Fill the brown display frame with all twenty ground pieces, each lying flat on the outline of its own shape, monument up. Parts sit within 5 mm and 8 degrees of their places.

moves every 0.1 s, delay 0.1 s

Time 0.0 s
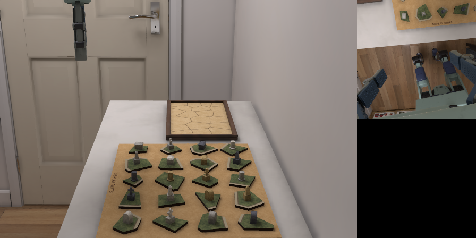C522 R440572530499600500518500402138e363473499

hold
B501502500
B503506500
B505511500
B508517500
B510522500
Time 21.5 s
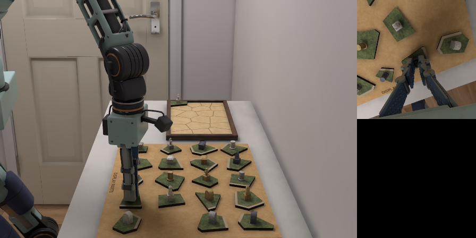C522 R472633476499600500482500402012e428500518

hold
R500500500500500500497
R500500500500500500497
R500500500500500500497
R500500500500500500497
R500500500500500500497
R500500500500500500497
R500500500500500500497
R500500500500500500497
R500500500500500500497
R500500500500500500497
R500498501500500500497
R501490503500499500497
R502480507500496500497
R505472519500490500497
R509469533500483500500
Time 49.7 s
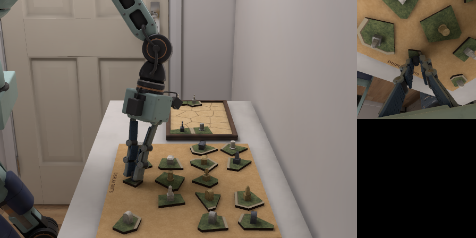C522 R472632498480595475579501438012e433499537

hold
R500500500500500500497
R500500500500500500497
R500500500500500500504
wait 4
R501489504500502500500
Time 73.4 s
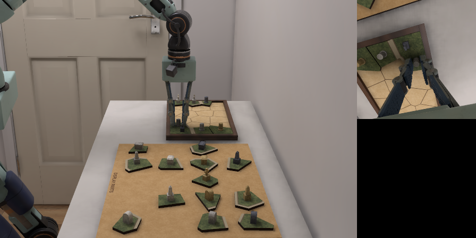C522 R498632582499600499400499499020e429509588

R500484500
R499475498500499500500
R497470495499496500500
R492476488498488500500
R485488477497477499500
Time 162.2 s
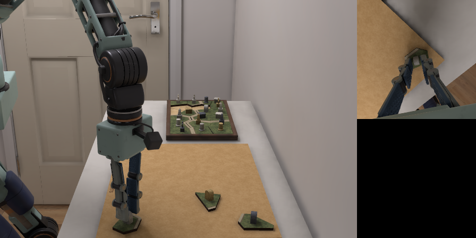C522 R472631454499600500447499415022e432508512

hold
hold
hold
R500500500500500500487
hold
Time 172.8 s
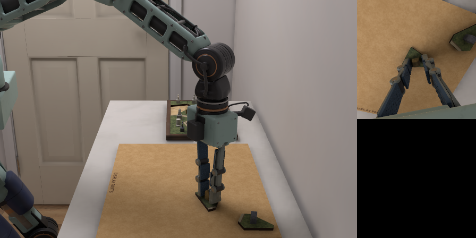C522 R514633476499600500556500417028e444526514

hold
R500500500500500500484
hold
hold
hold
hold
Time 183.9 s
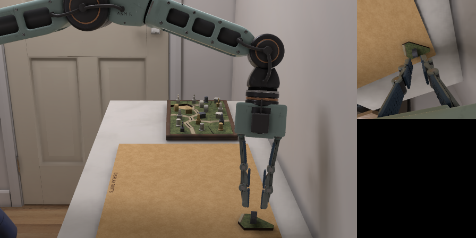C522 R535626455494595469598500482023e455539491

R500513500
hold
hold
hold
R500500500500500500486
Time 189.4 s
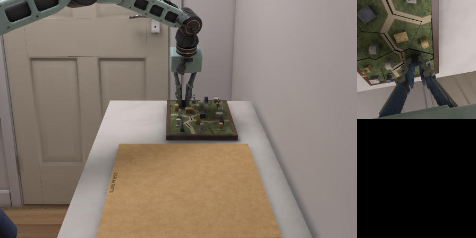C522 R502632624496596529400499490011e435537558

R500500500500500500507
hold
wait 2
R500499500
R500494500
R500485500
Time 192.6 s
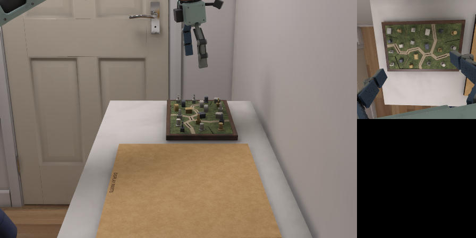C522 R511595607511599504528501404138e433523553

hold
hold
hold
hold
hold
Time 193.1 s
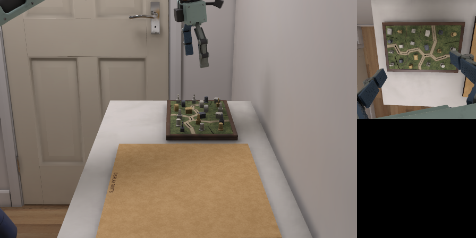C522 R511595607511599504527501404138e433523553

hold
hold
hold
hold
hold
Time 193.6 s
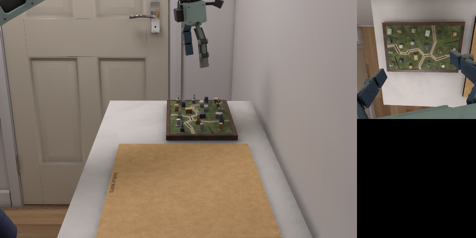C522 R511595607511599504527501404138e433523553

done
